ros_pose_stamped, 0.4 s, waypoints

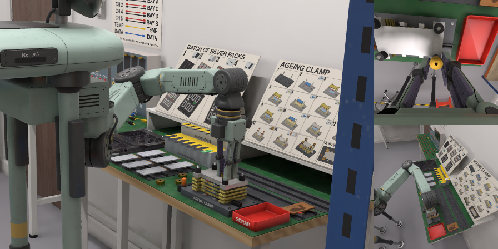R 568 -144 912, 0 0 -100, 3 -100 0, 24. Base. Camera -547 -1298 1424, 63 74 -23, 77 -64 4
pose: {position: {x: 0.5683, y: -0.1441, z: 0.9123}, orientation: {x: 1.000, y: 0.017, z: 0.000, w: 0.002}}
gripper: {position: 0.0243}
base: {forward: 0.0000, left: 0.0000, turn_left: 0.000}

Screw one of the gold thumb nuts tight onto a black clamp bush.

pose: {position: {x: 0.5686, y: -0.1441, z: 0.9122}, orientation: {x: 0.887, y: -0.461, z: 0.000, w: 0.001}}
gripper: {position: 0.0168}
base: {forward: -0.0002, left: 0.0002, turn_left: 0.000}
